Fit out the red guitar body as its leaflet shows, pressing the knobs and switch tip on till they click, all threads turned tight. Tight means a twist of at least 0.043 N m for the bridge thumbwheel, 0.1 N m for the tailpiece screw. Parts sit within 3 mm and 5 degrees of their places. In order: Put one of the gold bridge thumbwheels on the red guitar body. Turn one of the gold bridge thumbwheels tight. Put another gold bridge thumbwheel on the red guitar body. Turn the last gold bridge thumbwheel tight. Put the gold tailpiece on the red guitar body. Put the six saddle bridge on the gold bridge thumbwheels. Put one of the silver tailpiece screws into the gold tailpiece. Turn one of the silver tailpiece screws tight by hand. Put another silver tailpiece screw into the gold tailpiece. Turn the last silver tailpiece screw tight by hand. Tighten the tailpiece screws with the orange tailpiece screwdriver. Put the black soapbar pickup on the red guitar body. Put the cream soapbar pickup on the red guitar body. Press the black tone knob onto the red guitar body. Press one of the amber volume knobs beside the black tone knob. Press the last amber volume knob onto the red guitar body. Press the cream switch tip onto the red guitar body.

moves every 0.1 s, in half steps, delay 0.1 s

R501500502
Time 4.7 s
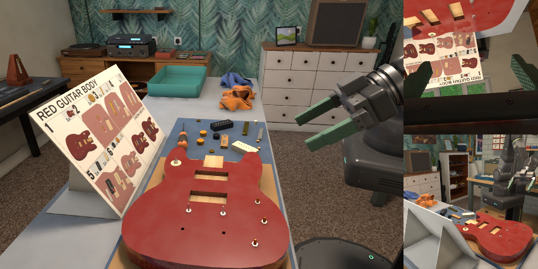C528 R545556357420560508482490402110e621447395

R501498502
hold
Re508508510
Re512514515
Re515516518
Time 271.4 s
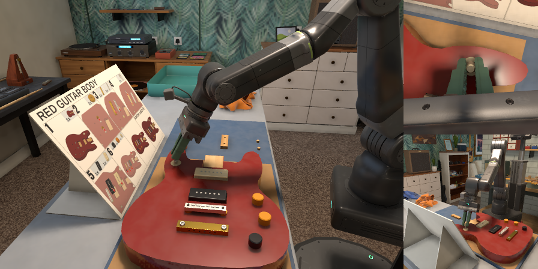C528 R481598404454588492482500598011e587498407

R503486501
R503486501
R503490501
hold
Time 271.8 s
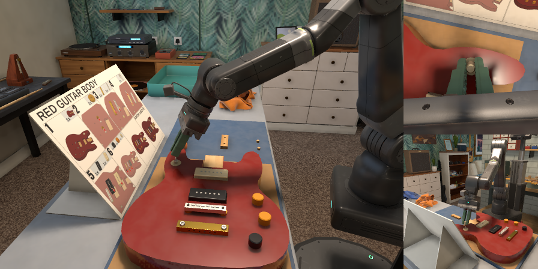C528 R481596404454588492482500598011e588497408

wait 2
R504500501
R509502501
R511504502
R510506503
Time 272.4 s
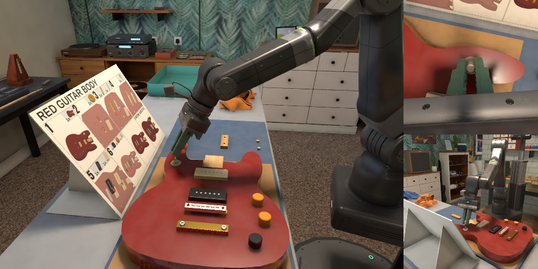C528 R482596404454588492482500598011e589497408

R504508501
R503508501
R503510501
R503510501
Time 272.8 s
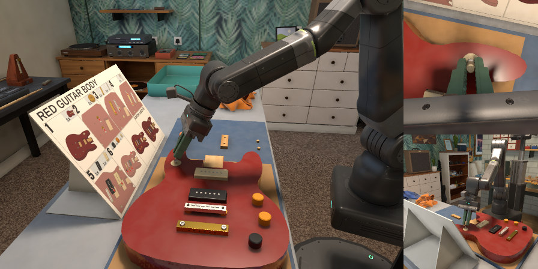C528 R483598404454588492482500598011e588497408

R502510499
R503508501
R503512501
R503516501
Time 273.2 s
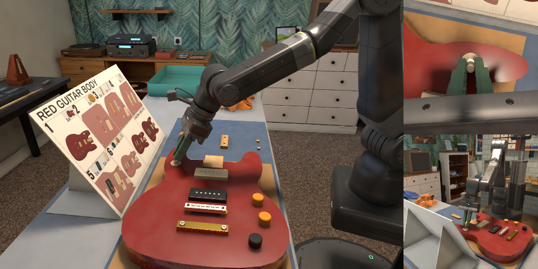C528 R483599404453588492482500598011e588498408

R503522501
hold
hold
R497508499
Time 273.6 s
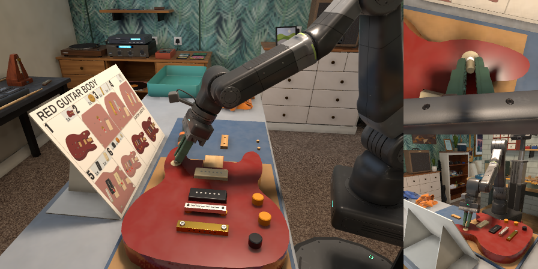C528 R483601404453588492482500598011e587498407

R497502499
R497498499
R496494499
hold
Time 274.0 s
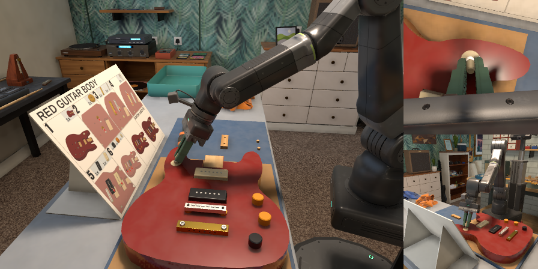C528 R483601404454589492482500598011e587498408

R503496501
hold
hold
hold
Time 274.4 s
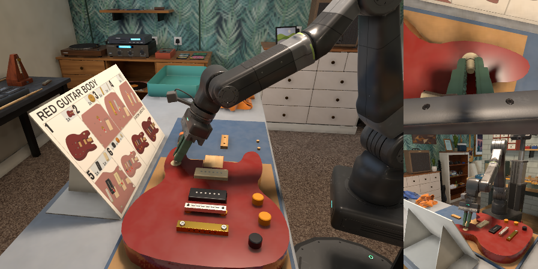C528 R483600404454588492482500598011e587498407

R501494502
R503488501
R503486501
R502486499
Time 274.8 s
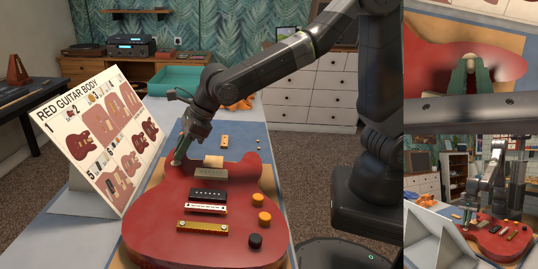C528 R483599404454588492482500598011e588497408

R502488499
R503488501
R503490501
hold
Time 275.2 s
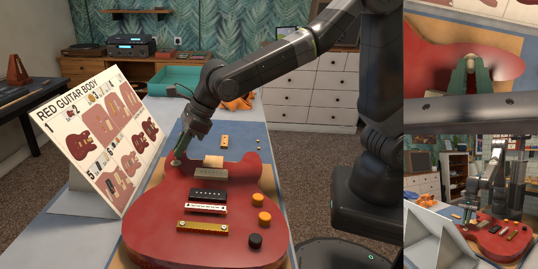C528 R483596404454588492482500598011e589497408

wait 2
R500500500
R498504501
R496506501
R498508501
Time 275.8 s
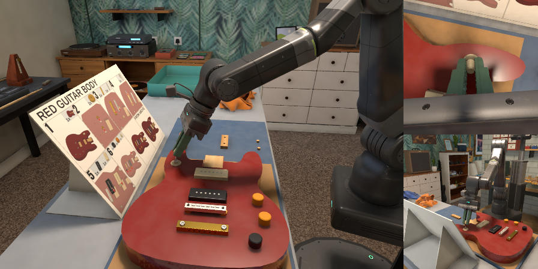C528 R482597404454588492482500598011e589497408

R503508501
R504508501
R503508501
R503508501
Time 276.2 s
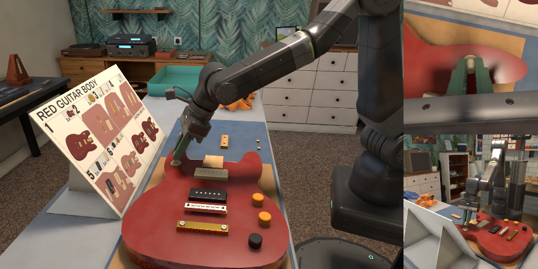C528 R482599404454588492482500598011e587498408

R503508501
R503510501
R503516501
R503520501
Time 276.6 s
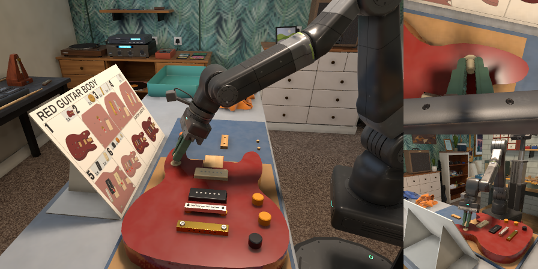C528 R482600404453588492482500598011e587498407

R503524501
R503528501
R502530499
R496518499
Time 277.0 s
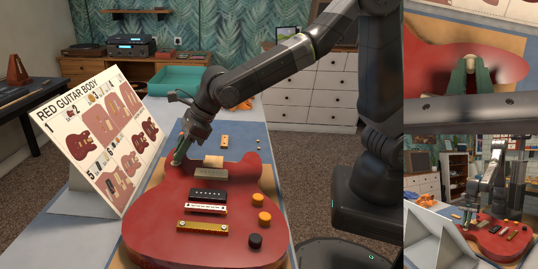C528 R483601404453588491482500598011e586498407

R496512501
R496508501
R496502501
R496498501
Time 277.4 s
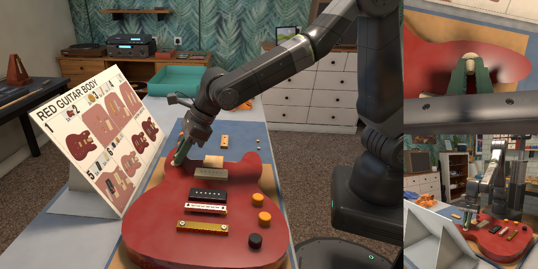C528 R483602404454588491482500598011e586498407

R496494501
hold
hold
hold
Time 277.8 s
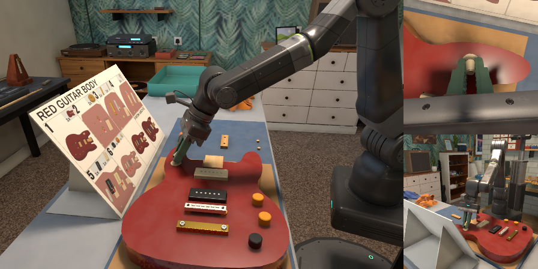C528 R482601404454589492482500598011e586498407

R500496500
R500490500
R503486501
R503486501
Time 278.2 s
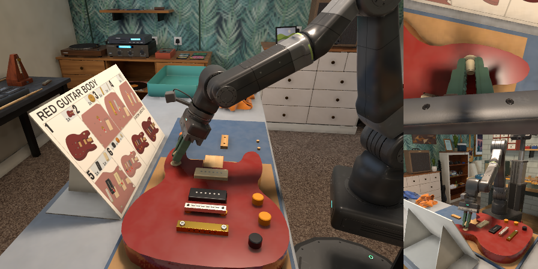C528 R482600404454588492482500598011e587498407

R503486501
R503488501
R503488501
hold
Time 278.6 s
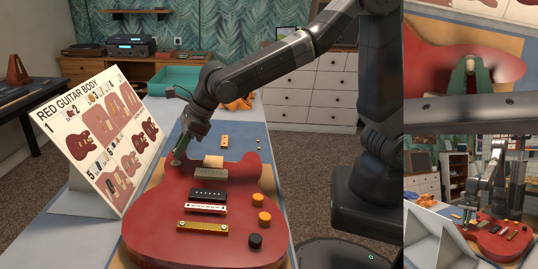C528 R482598404454588492482500598011e588497408

hold
hold
R502498499501490496500
R503498501501476491500
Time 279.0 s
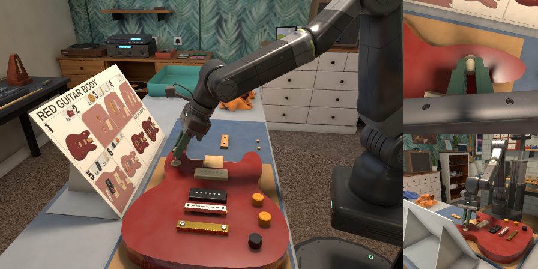C528 R482597404455589491481500598011e588497408

R503500503505460483500
R505500502509446478500
R505500502515432476500
R504498505520422474500
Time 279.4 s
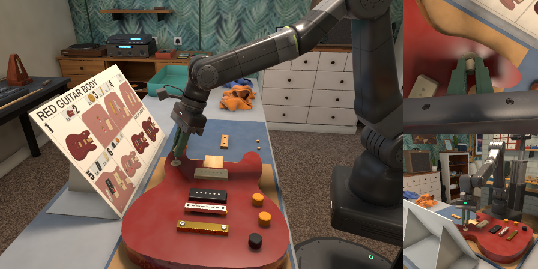C528 R482597405471594484449499586011e583500409

R502498506525418474500
R502498506529416479500
R502500506531416485500
R501500504533418491500
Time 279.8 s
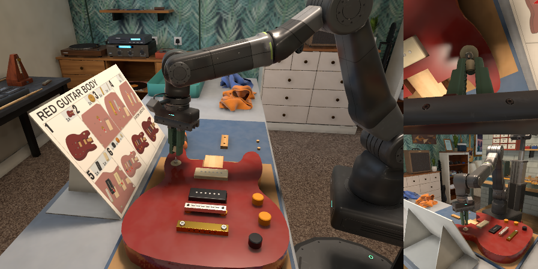C528 R482597406497600493408499539011e573507407

R499500504535418496500
R498498505536418500500
R497498503534420507500
R496498501531424510500
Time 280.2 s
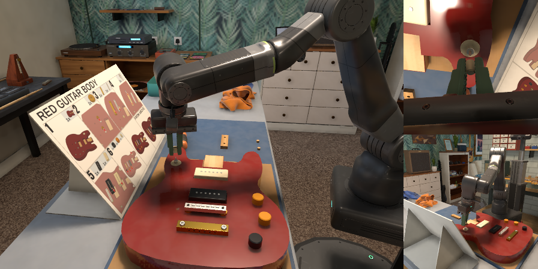C528 R481597406496598518403500477011e571509401

R498498501526436512500
R499502498517452511500
R502506499509472507500
R503508501504486505500
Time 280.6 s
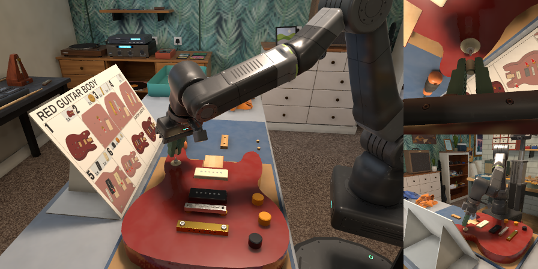C528 R481598406478593529421500438011e577505399

R501504502
R503500501
R503498501500500500500
hold
hold
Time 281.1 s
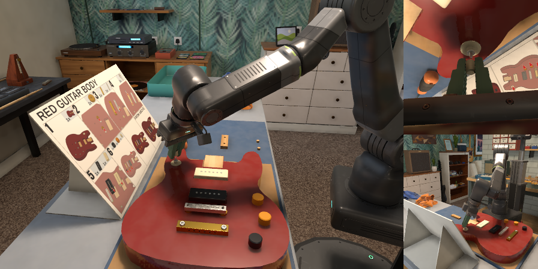C528 R481599406475592529424500435011e577505399

R502500499
R501500497
R502502499
R503504501
R503506501
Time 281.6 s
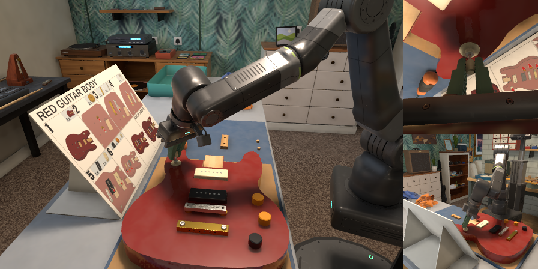C528 R480600406475592529424500435011e577505399

R502506499
R502506499
R503508501
R503510501
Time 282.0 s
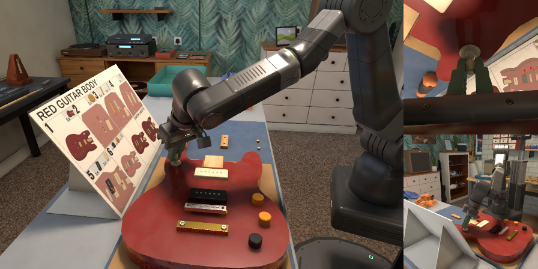C528 R481601406475592529424500435011e577505398

R503498501
hold
hold
hold
hold
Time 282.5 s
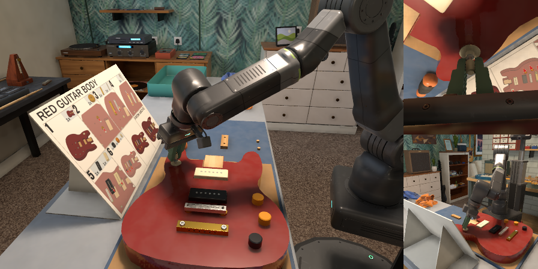C528 R481601406475592529424500435011e577505398

hold
R502500499
R502504499
R503508501
R503510501
R503514501
R503518501
R503522501
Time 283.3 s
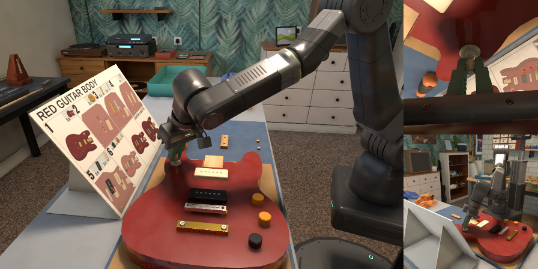C528 R481601406475592529424499435011e577505398

R503524501
R503526501
R503530501
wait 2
R503528501
R503524501
R503520501
R503516501
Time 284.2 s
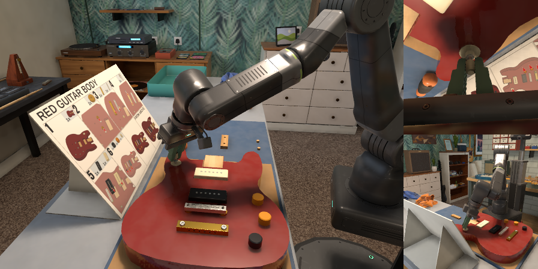C528 R481601406474592529424499435011e577505398

R503514501
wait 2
R503510501
R503506501
R503502501
R503500501
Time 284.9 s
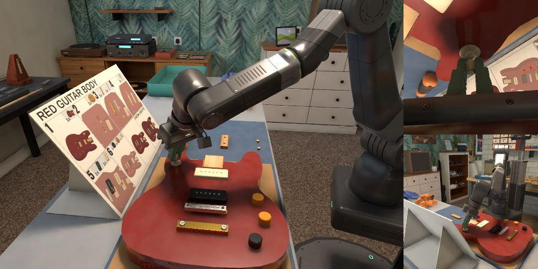C528 R481601406475592529424500435011e577505398

hold
hold
R502498499500500500510
R502498499500500500505
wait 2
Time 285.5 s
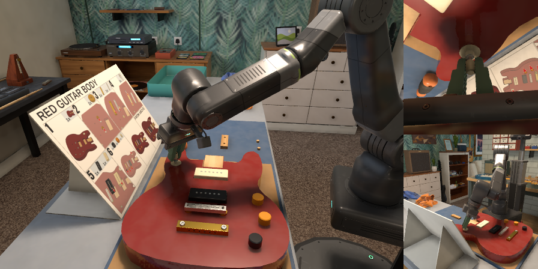C528 R481601406475592529424500435014e577505398

hold
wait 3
R504496501
R506492500
R508490497
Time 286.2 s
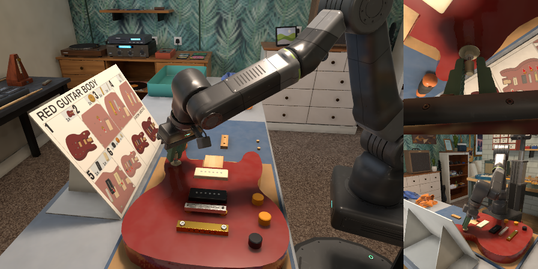C528 R481601406475592529424500435016e577505398

R506490498
R504494499
hold
R503498501500500500484
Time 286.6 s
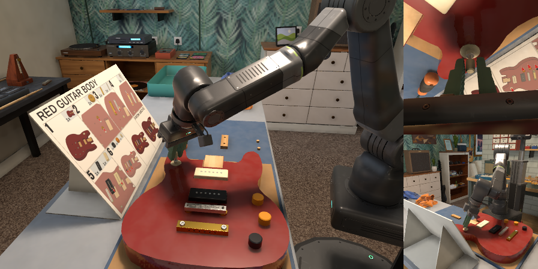C528 R481599405475592529424500435016e578505398

hold
hold
hold
hold
hold
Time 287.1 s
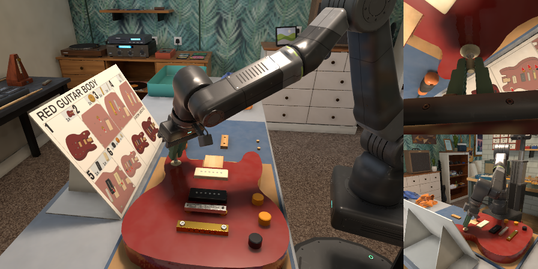C528 R481599405475592529424500435011e578505398

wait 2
R503500501
R503504501
R503508501
R503510501
R503512501
R503514501
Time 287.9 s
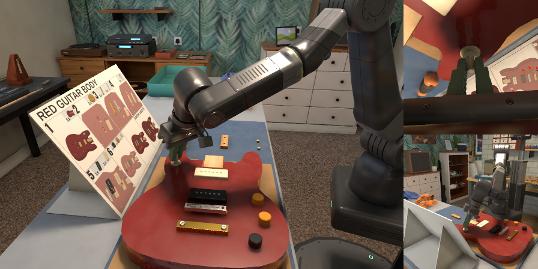C528 R481600405475592529424500435011e577505398

R503514501
hold
R503508501
R503502501
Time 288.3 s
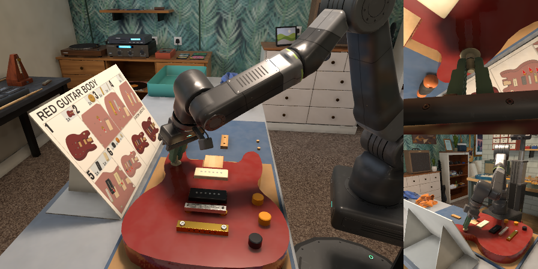C528 R481601405475592529424500435011e577505398

R503496501
R503492501
R503488501
hold
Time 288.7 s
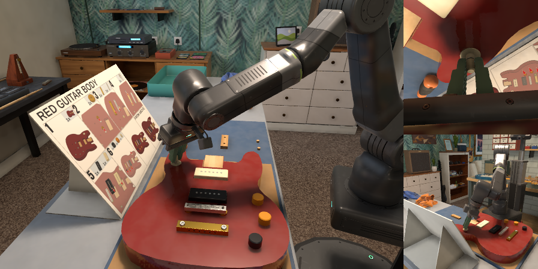C528 R481601405476593529424500435011e577505398

hold
hold
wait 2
R503498501
R503496501
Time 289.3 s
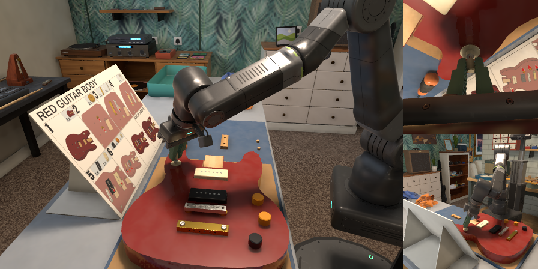C528 R481599405475592529424500435011e578505398

R503494501
hold
R503496501
hold
hold
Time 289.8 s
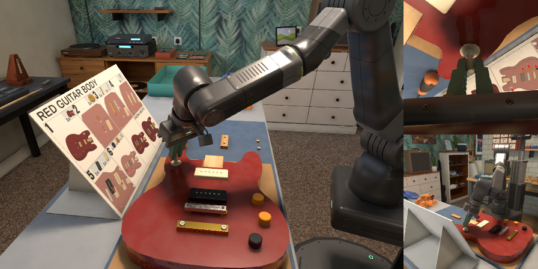C528 R481599405475592529424500435011e578505398

hold
R503494501503500503500
R503490501506500506500
R503490501507500508500
R503492501506500506500
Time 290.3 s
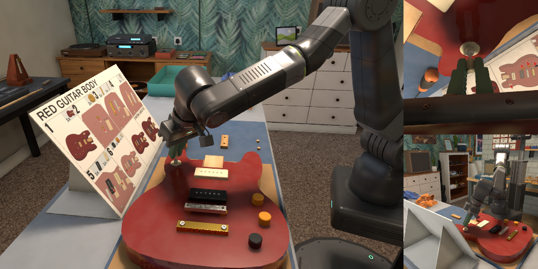C528 R481598405473591532424500435011e579504398

hold
hold
hold
R503500501
R503502501
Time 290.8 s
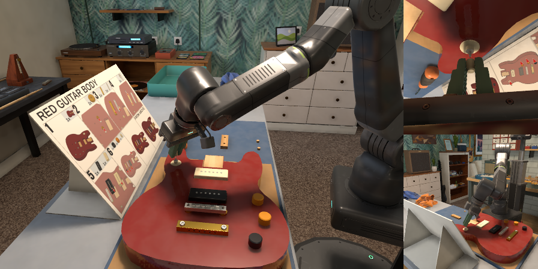C528 R481597405471590534424500435011e579504398

R503504501
R503506501
R503506501
R503506501
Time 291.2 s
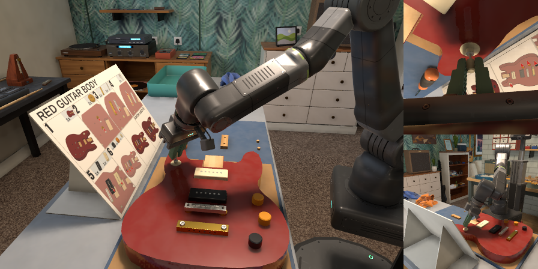C528 R481599405471590534424500435011e579504397

R503506501
R503506501
hold
R503504501
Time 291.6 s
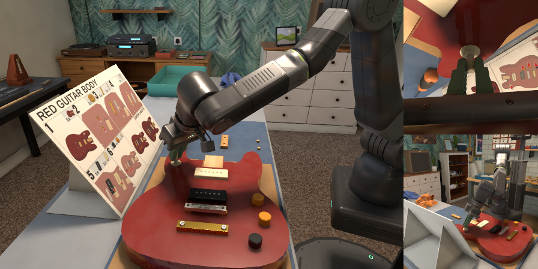C528 R481599405471589534424500435011e579504397

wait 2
R503504501
R503504501
R503504501
R503506501
hold
R503506501
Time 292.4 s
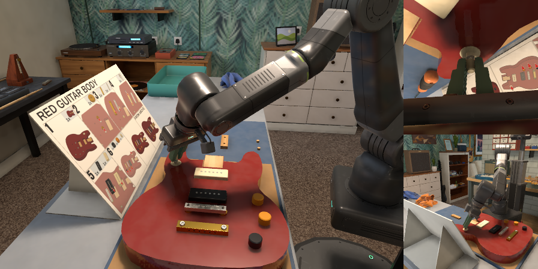C528 R481600405471589534424500435011e578505397

R503508501
hold
R503510501500500500500
R503512501
R503512501
R501514502502500499500
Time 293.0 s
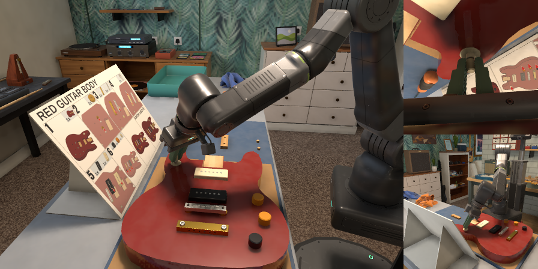C528 R481601405470589534424499435011e578505397

R501514502
R501516502
R501518502
R501520504
hold
R501522504499500498500
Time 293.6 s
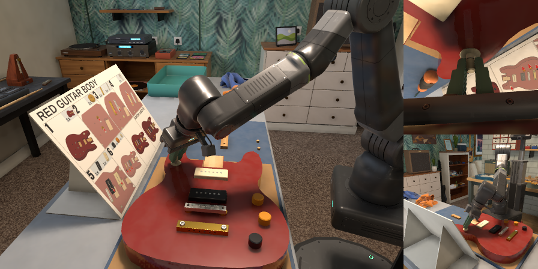C528 R481601405469588536424500435011e578505397

R501520504502500499500
R498500501500500500500
hold
hold
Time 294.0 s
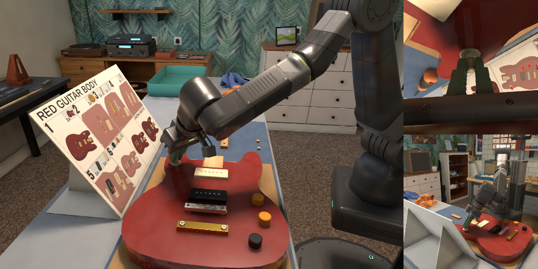C528 R481601405469588536424500435011e578505397

hold
hold
R501498502500500500500
hold
hold
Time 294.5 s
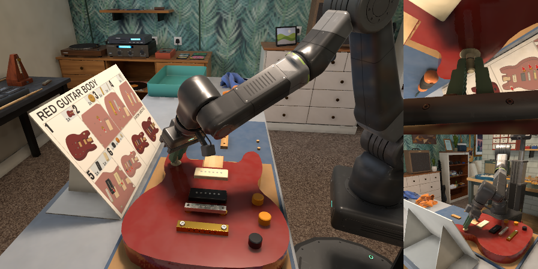C528 R481601405470588536424500435011e578505397

hold
R503498501
hold
hold
hold
R503498501500500500510
R503498501500500500506
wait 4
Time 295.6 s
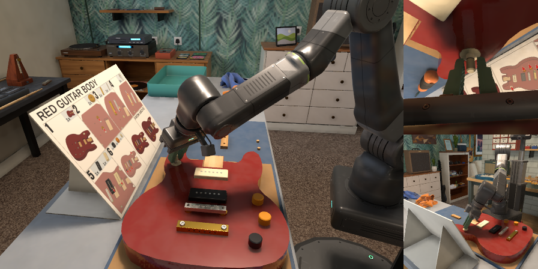C528 R481601405470588536424500435017e578505397

hold
R501496502497500499500
R500494500495500498500
R501494502
R503494501
R503494501
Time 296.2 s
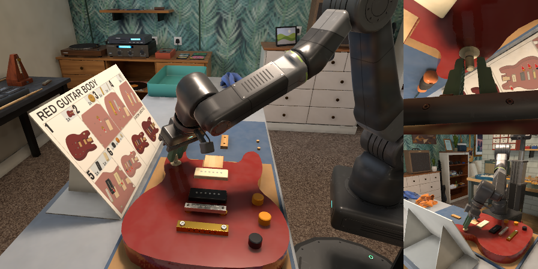C528 R481600405471590534424500435017e578505397

hold
hold
R503500501500500500483
hold
hold
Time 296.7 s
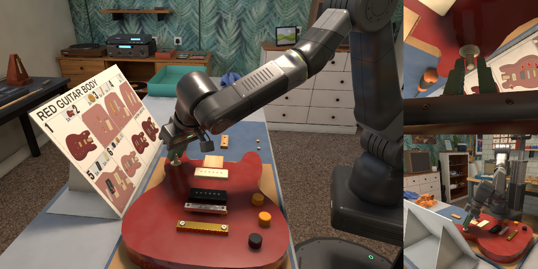C528 R481600405471590534424500435017e578505397

hold
hold
hold
hold
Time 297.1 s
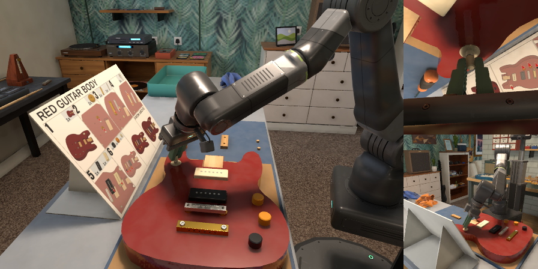C528 R481600405471590534424500435011e578505397

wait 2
R502504499
R502508499
R502512499
R502514499
R502516499
R502518499
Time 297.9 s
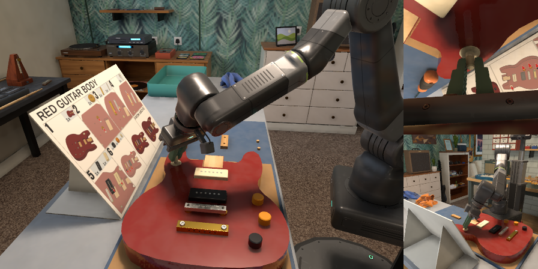C528 R481600405471589534424500436011e578505397

hold
R502516499
R502512499
R502508499
R502502499
